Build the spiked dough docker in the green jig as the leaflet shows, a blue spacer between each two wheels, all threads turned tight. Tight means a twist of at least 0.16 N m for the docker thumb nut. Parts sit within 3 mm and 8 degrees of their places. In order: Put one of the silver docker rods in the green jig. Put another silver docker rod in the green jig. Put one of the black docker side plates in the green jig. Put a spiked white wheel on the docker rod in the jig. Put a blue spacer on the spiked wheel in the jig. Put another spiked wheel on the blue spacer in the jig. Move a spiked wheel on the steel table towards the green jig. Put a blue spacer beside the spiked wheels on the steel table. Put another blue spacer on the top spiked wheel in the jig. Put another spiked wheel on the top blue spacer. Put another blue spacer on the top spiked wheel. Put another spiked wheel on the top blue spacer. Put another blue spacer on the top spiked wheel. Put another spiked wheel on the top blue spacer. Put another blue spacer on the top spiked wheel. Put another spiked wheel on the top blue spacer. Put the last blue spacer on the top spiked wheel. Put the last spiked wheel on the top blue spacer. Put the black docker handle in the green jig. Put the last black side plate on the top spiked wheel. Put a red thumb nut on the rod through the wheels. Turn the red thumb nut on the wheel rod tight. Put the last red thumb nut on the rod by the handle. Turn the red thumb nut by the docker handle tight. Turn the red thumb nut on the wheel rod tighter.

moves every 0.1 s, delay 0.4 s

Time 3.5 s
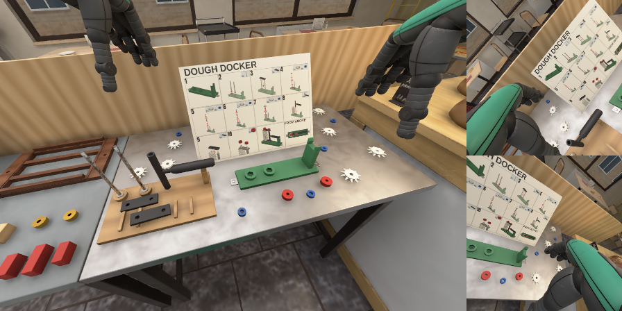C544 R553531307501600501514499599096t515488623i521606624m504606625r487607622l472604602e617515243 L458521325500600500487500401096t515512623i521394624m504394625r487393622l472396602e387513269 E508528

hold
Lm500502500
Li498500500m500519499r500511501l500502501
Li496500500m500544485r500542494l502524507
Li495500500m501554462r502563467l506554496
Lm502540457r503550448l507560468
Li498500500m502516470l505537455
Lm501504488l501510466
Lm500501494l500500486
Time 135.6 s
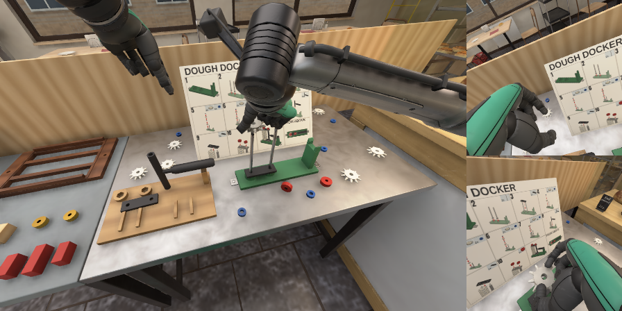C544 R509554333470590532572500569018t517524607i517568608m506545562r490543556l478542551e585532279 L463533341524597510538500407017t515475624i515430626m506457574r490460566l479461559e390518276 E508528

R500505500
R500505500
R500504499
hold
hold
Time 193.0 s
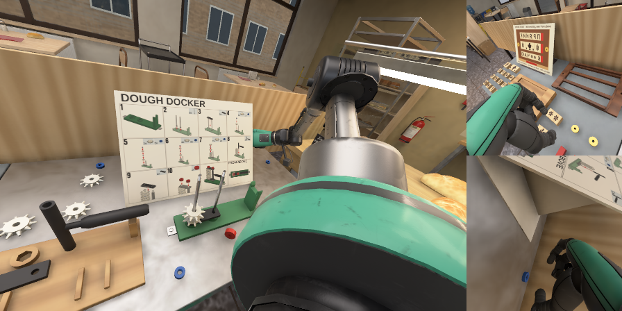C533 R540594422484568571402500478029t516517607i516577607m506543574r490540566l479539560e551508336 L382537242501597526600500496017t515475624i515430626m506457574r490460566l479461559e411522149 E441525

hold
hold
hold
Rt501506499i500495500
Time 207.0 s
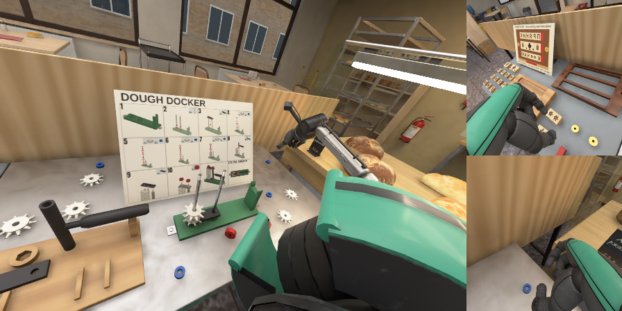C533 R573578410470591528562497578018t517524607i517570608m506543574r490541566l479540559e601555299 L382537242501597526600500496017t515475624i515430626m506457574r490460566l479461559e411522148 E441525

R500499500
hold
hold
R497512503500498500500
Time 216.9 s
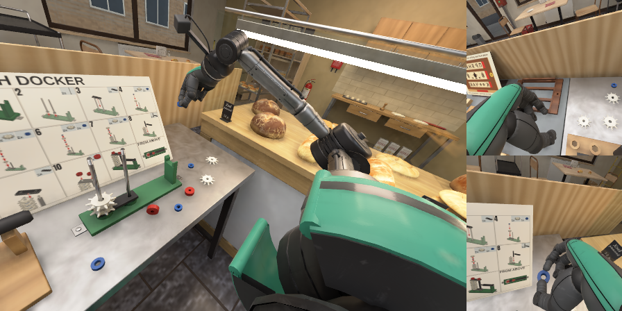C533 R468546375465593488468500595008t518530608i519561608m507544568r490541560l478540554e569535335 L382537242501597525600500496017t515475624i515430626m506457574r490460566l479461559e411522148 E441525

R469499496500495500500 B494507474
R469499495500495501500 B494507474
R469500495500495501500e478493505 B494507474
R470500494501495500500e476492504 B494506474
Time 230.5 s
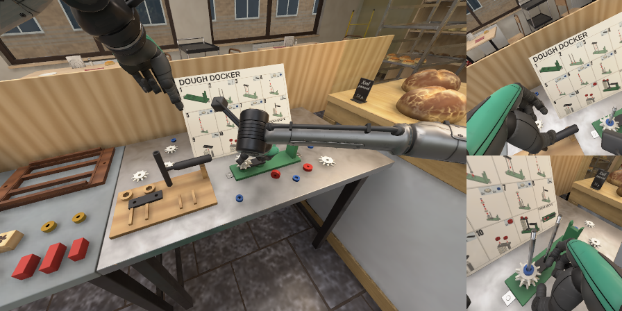C540 R508581347470591530570500571018t517524607i517570608m507544574r490540566l478539560e581530278 L467535342524597509535500406017t515475624i515430626m506457574r490460566l479461559e392519279 E510524

Lt501528497i501475496
hold
Lt500508498
hold
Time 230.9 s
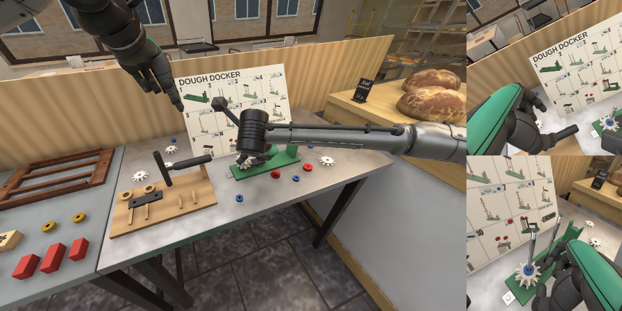C540 R508581347470591530570500571018t517524607i517570608m507544574r490540566l478539560e581530278 L467535342524597509535500406039t515489626i514414628m506457574r490460566l479461559e392519279 E510524

hold
hold
R507497493499500499500 L494507506500501499500t500495501i500504500
R516495486e516493492 L488515514501501498500t500490501i500509500
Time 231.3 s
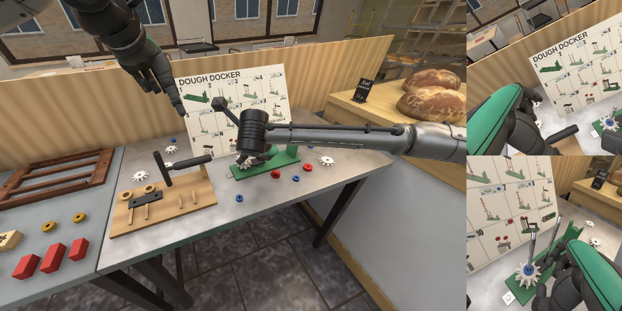C540 R508581347470591530570500571018t517524607i517570608m507544574r490540566l478539560e581530278 L467535342524597509535500406070t515512623i515399625m506457574r490460566l479461559e392519279 E510524

R525493478498498498500 L482524522501502497500t500485501i500509500
R531492472497497496500 L478530527501503497500t500487497i500506498
R535491468496497496500 L475534530501503496500t500488491i500507490
R537490467495497496500e535491474 L474534531502502495500t500487483i500511482
R537490466495497496500e534491471 L473536528502502495500t501491490i500508491
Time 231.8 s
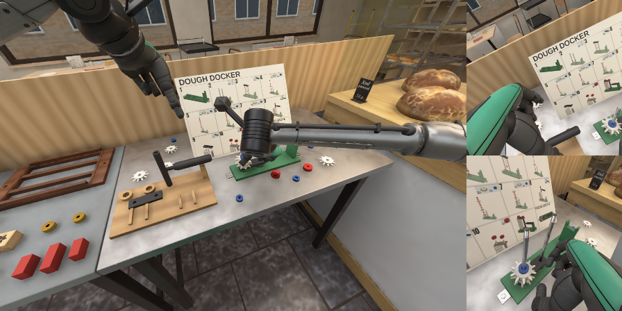C540 R512580343471591529570500571018t517524607i517570608m507544574r490540566l478539560e587528275 L464539346526596509534500406058t515505624i515407627m506457574r490460566l479461559e389523277 E510524

R536490467496497496500e531492469 L473539523502503496500t499497499i500503499m500500499r500500499l500499499
R531491471496497496500 L473541514502503496500t500499497i500501496m500500501r500500501l500500501
R526493477496498496500 L472544506502503495500t499500498i500501497m499500500r500499500l501500500
R517495484 L472546499502503495500t500497498i500503498m500500498r500499498l501500498
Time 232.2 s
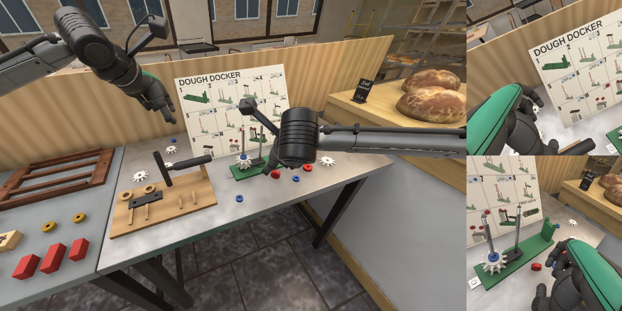C540 R527576330475594523567500574018t517524607i517570608m507544574r490540566l478539560e602525264 L453553359532594509530499404033t516486612i516420612m506457574r490460566l479461559e384530272 E510524

R510497491499499499500 L474546494502502496500t500501499i500499499m500500501r499500500l501500500
R504499496499499499500 L478545491501502496500t500500501i500501499m501500500r500501500
L482543491501502497500t500501498i500499497m500500501r500500501l500500501
L488537495501501498500t500499499i500499500
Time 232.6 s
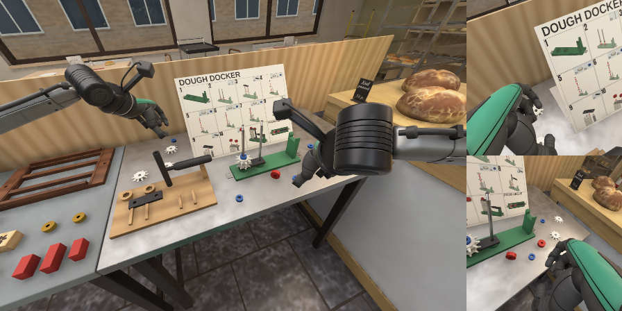C540 R539573318479596518565500576018t517524607i517570608m507544574r490540566l478539560e611524254 L442572364538592509525499403030t515484609i516422610m506457574r490460566l479461559e379535265 E510524

L494530497t500497499i500502500m500500498r500499498l500499498
L498516499t500501500i500500499m500500501r500500501l500500501
Lt500499500i500502499m500500499r500500499l500500499
Lt501496498i501504498m500500497r500500497l500500497
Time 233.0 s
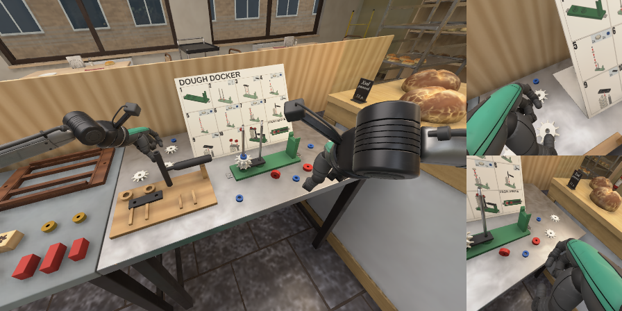C540 R541573317480597517564500577018t517524607i517570608m507544574r490540566l478539560e612524253 L433590361542590509522500402030t515484609i516423608m506457574r490460566l479461559e376538258 E510524

Lt501501499i500499500m500500501r500500501l500500501
L501501501m500500502r500500502l500500502
L503508505t500503500l500500502
L505516508
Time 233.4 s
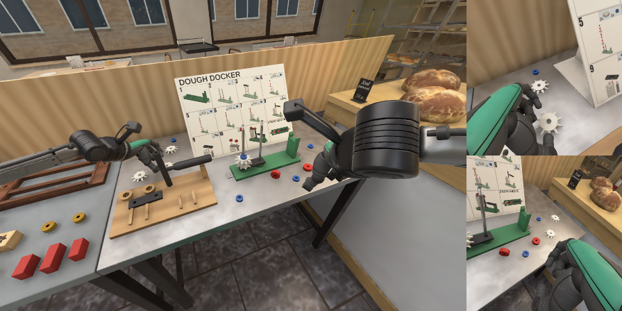C540 R541573317480597516564500577018t517524607i517570608m507544574r490540566l478539560e612524253 L433596360543590510521500402028t515483608i516424608m506457573r490460565l479461558e376539258 E510524

L504518507e505501511
L502516503
L500508501
hold
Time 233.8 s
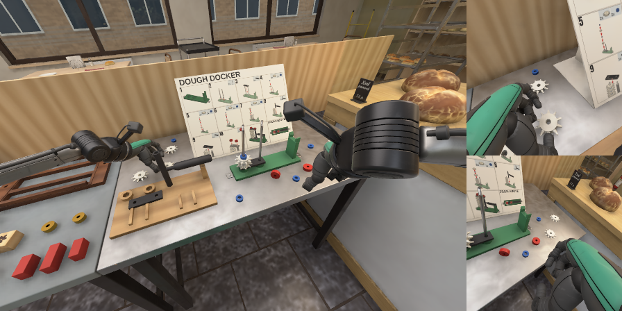C540 R541573317480597516564500577018t517524607i517570608m507544574r490540566l478539560e612524253 L433599362543590510522500402029t516484607i516423608m506457574r490460566l478461559e377540260 E510524

hold
hold
Lt500498500i500503500
Lt501492499i501508500
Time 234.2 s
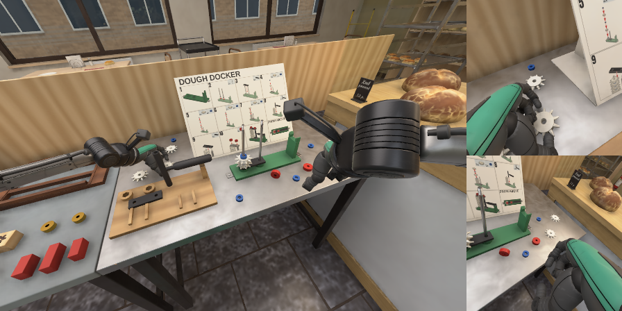C540 R541572317480597516564500577018t517524607i517570608m507544574r490540566l478539560e612524253 L434604363543590510521500402029t516484607i516423608m506457574r490460566l478461559e378540262 E510524

Lt501492500i501504500
Lt500497499i500503499m500500499r500500499
Lt500502500i500502500m500500501r500501500
Lt500500499i500505500m500500501
Lt500499500r500500501
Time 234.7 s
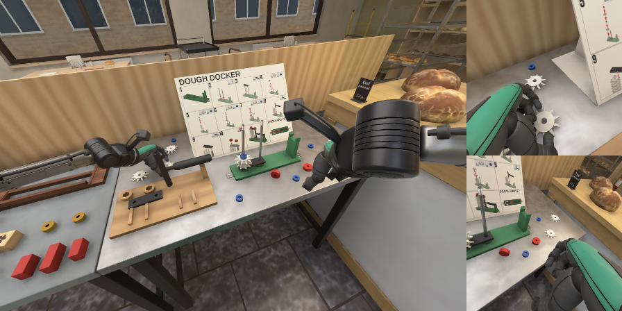C540 R541572317480597516564500577018t517524607i517570608m507544574r490540566l478539560e612524253 L434604363543590510522500402022t517479607i517428608m506457574r490460566l478461559e378540262 E510524

Lt500496500i500504500
Lt500499500i500501500
Lt500498499i500502499m500500499r500500499
Lt501496499i501505498m500500497r500500497l501500498
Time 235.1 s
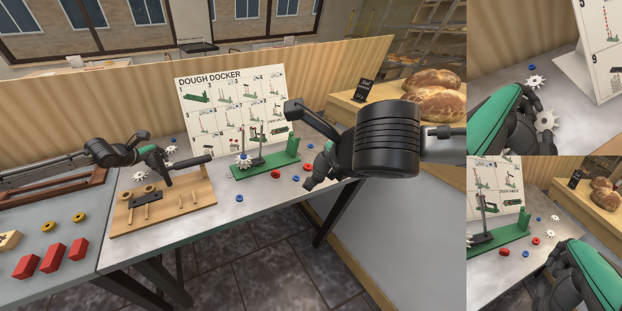C540 R541572317480597516564500577018t517524607i517570608m507544574r490540566l478539560e612524253 L434604363543590510522500402019t517478606i517432608m506457575r490460566l478461559e378540262 E510524

Lt500494498i501507497
L501498500m500500497r500500497l501499497
L501490500t500494498i501508497m500500497r500500497
L503480500m500500497r500500497l501500498
L512473501500499500500m500500497r500500497l500500498
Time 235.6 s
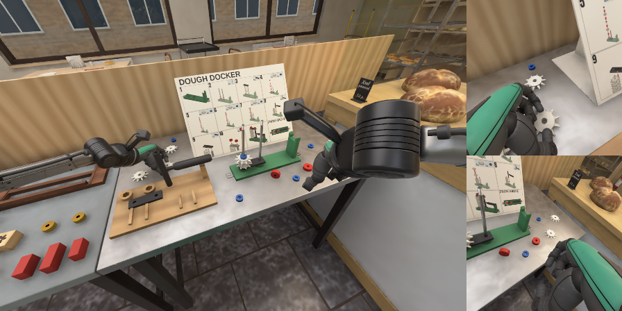C540 R541572317480597516564500577018t517524607i517570608m507544574r490540566l478539560e612524253 L434604363543590510522500402017t517477607i517432608m506457573r490460565l479461558e378540262 E510524

L523470502
L533469503500499500500m500500497r500500497l500500498
L538466505500498500500
L541466505m500500497r500499498l500499498
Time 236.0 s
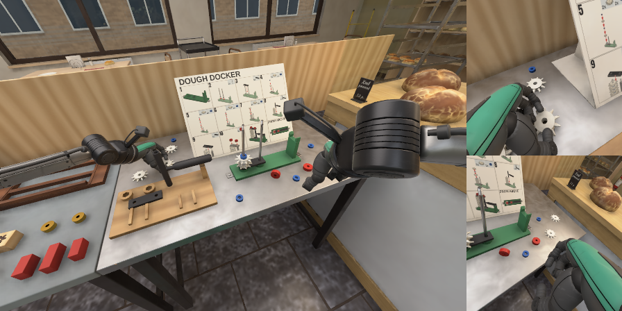C540 R541572317480597516564500577018t517524607i517570608m507544574r490540566l478539560e612524253 L435599363543590510522500402017t517476607i517432608m506456569r490460561l479460555e378539262 E510524

L542465505500498500500
L542465504500498500500
L541465504500498500500m500499498r499499499l500499499e521489526
L541465504500498500500e524486526
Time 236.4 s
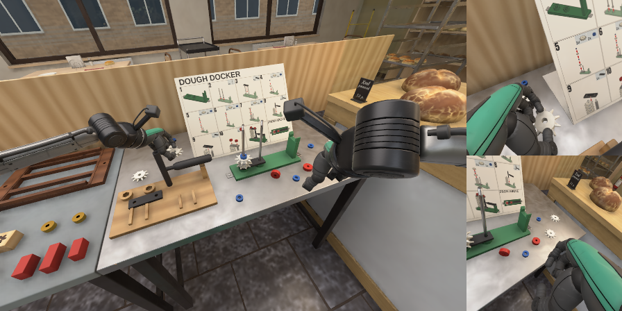C540 R541572317480597516564500577018t517524607i517570608m507544574r490540566l478539560e612524253 L449585365543590511524500403017t517476607i517432608m506456566r490460558l479460553e382537269 E510524

L541465504500498500500e527486526
L541466503500498500500t499493497m500499500r500498499e529486525
L542468501500497500500
L544473492
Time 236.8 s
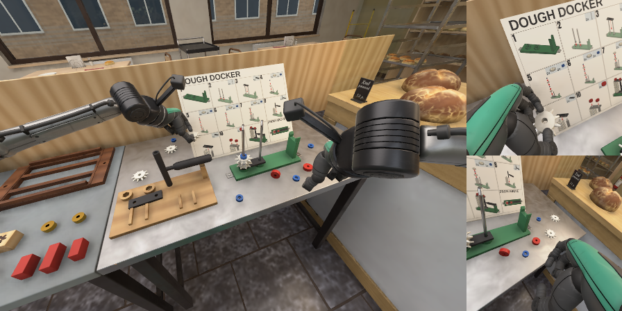C540 R541572317480597516564500577018t517524607i517570608m507544574r490540566l478539560e612524253 L467570367542590512527500404018t517476607i517432608m506456563r490459557l478458551e391533280 E510524

L544481482500498500500
L541490474500498500500e522491512
L536496472500498500500e518492509
L525505477e513496506
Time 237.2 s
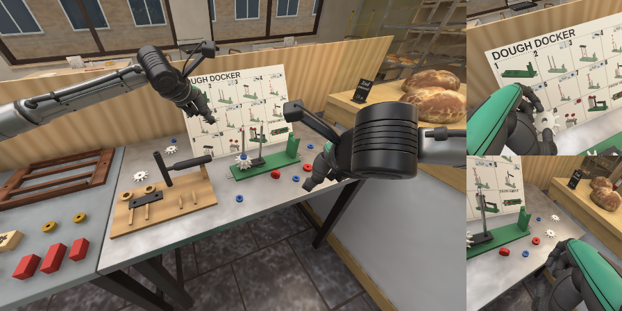C540 R541573317480597516564500577018t517524607i517570608m507544574r490540566l478539560e612524253 L485557368542590514531500405018t517476607i517432608m506455563r490457556l478458551e404528290 E510524

L515510486
L506508494
L501504498
hold
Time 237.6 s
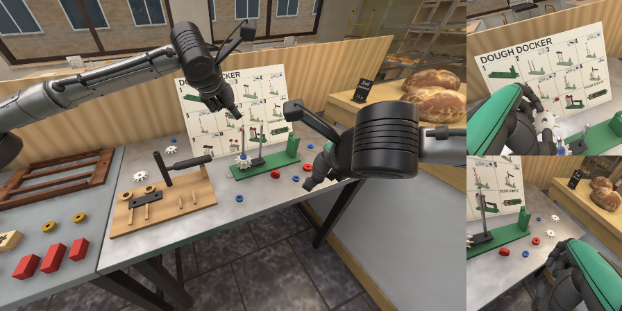C540 R541573317480597516564500577018t517524607i517570608m507544574r490540566l478539560e611524253 L501553358542590515534500406018t517476607i517432608m506455563r490457556l478458551e411525294 E510524

hold
hold
L500501501
L499503502
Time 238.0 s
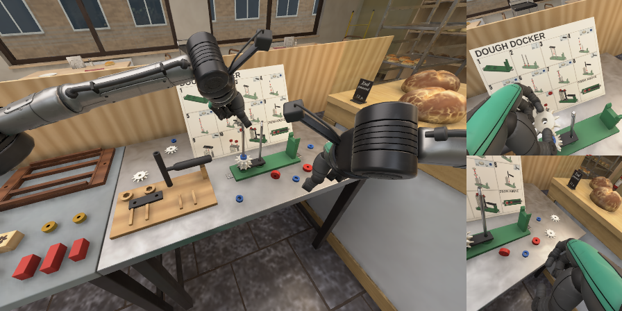C540 R541573317480597516564500577018t517524607i517570608m507544574r490540566l478539560e612524253 L504556355542590515534500406018t517476607i517432608m506455563r490457556l478458551e412526295 E510524

L499505502
L499506501
L500506500
L500505499
L500503499
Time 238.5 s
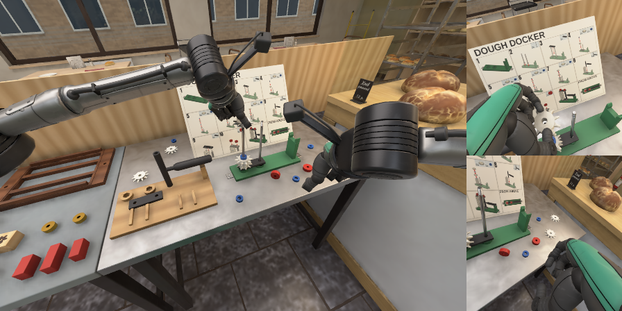C540 R541573317480597516564500577018t517524607i517570608m507544574r490540566l478539560e612524253 L503558356542590515533500406018t517476607i517432608m506455563r490457556l478458551e412526295 E510524

hold
hold
L500511500
L500524500
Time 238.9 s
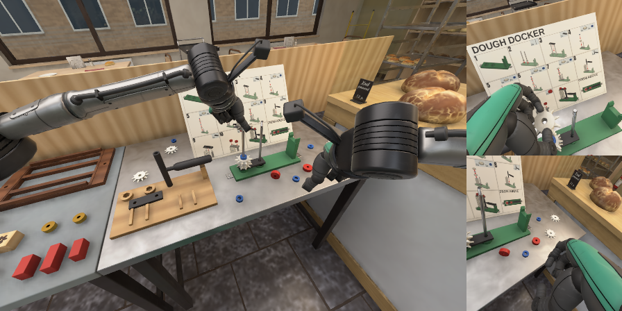C540 R541573317480597516564500577018t517524607i517570608m507544574r490540566l478539560e612524253 L503560356542590515533500406018t517476607i517432608m506455563r490457556l478458551e412528295 E510524

L500534500
L500538500e498513500
L500539500e499512500
L500536500
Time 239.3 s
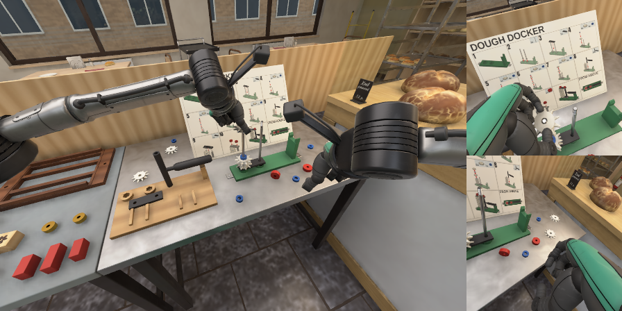C540 R541573317480597516564500577018t517524607i517570608m507544574r490540566l478539560e612524253 L503565356542590515534500406018t517476607i517432608m506455563r490457556l478458551e412530295 E510524

L500527500
L500518499
L500509499
hold
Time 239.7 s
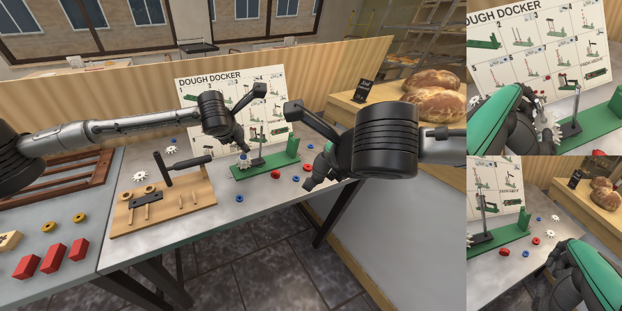C540 R541573317480597516564500577018t517524607i517570608m507544574r490540566l478539560e612524253 L503581356542590515533500406018t517476607i517432608m506455563r490457556l478458551e411535295 E510524

hold
hold
Lt500497499i501504499
Lt499500500i500501500
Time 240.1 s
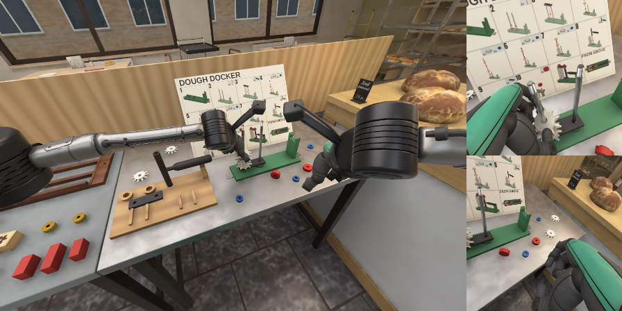C540 R541573317480597516564500577018t517524607i517570608m507544574r490540566l478539560e612524253 L503586356542590515533500406018t517476607i517432608m506455563r490457556l478458551e411538295 E510524

Lt500501500i500499500
Lt500502500i500498500
Lt500503500i500497500
Lt499506500i499493500m500501504r500502503l501502502
Lt499506500i499492499m500502507r500503504l500501503
Lt500504500m500502508r500500505l500502506
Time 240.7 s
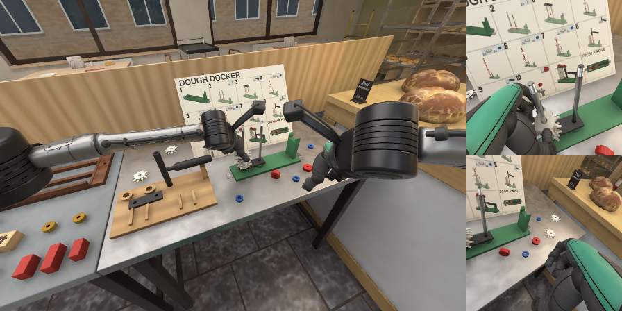C540 R541573317480597516564500577018t517524607i517570608m507544574r490540566l478539560e612524253 L503586356542590515533500406019t516477607i517431608m506455563r490457556l478458551e411538295 E510524

Lm500500506r500500503l500500504
Lm500500504r500500502l500500502
L499497500r500500502l500500502
L498492499r500500502
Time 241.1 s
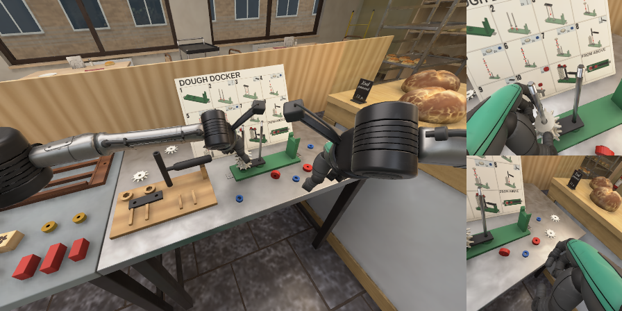C540 R541573317480597516564500577018t517524607i517570608m507544574r490540566l478539560e612524253 L503586356542590515533500406028t515483607i516423608m506456568r490459559l478460554e411538295 E510524

L496487498m500500501r500500502
L496486498r500500502l501500501
L496489499
Lr500500502
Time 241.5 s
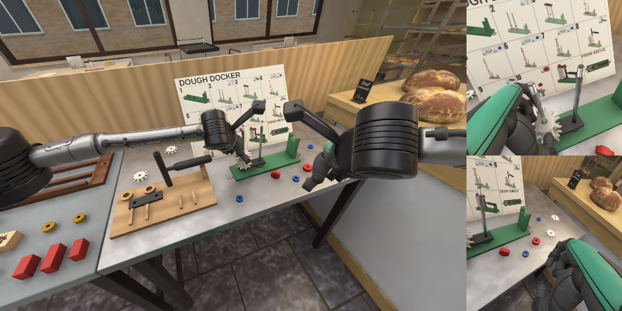C540 R541573317480597516564500577018t517524607i517570608m507544574r490540566l478539560e612524253 L503585356542590515533500406030t516484607i516422607m506457573r490459563l478460558e411537295 E510524

Lr500501501l500501501
Lr500501501
hold
R505499499 L494499500t500496499i500505500
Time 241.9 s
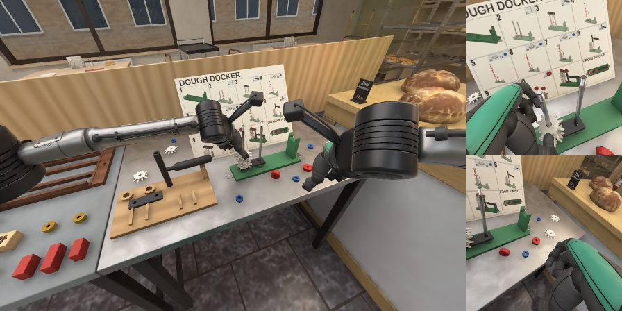C540 R541573317480597516564500577018t517524607i517570608m507544574r490540566l478539560e612524253 L501580356542590515533500406030t516484607i516422607m506457574r490459565l479460559e409536294 E510524

R512499498 L483499501500498500500e489497494
R519500496 L469500502500496499500t501494499i501505500e478497487
R524500495 L457500503501494499500t501496500i501504500e469499480
R523499496 L449500503501494499500e466501475
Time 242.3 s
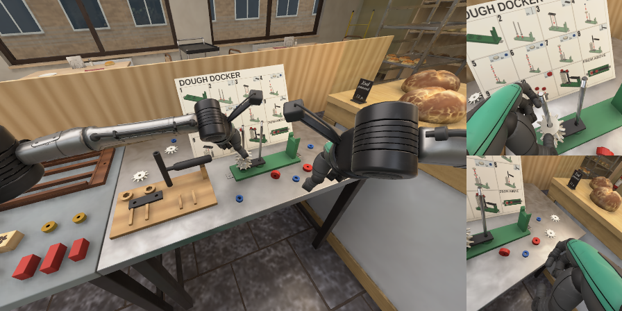C540 R542573317480597516564500577018t517524607i517570608m507544574r490540566l478539560e612524252 L501580356542590515533500406028t516483607i516423607m506457574r490460566l478461560e409536294 E510524

R517499497 L446500503501493499500i500502500e466501472
R510500498500500500500 L445500504500493499500t500499500e469501471
R505500499 L445500505500493499500t500502500i500501500e472501470
L446501510501493499500t500499499i501504499m500500499r500500499l501500499e478501473
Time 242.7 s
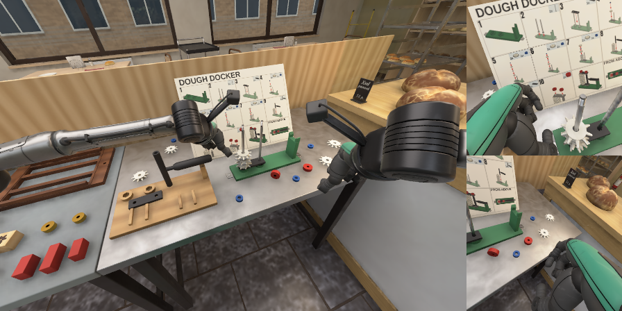C540 R551573315480597517564500577018t517524607i517570608m507544574r490540566l478539560e617526243 L484580357541589519540501408020t517478606i517429607m506457574r490460566l478461560e397535286 E510524

L449503518501493499500t500499500i500500501m500499500r499500500l501500500e485501480
L455506527501492499500i499499500r500500501e493501491
L463509536500492499500m500500501r500500501
L470509544501492499500i500499500
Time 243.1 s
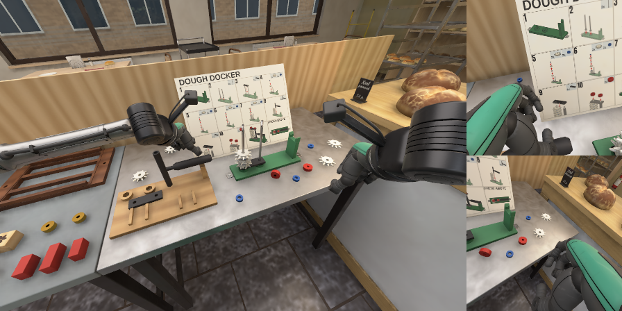C540 R554573315480597517564500577018t517524607i517570608m507544574r490540566l478539560e619526240 L461580360541588524550501413019t517478606i517431607m506457574r490460566l479461560e385536274 E510524

L474509547501493499500
L476510547501493499500
L477510548501493499500
L478512547502492499500
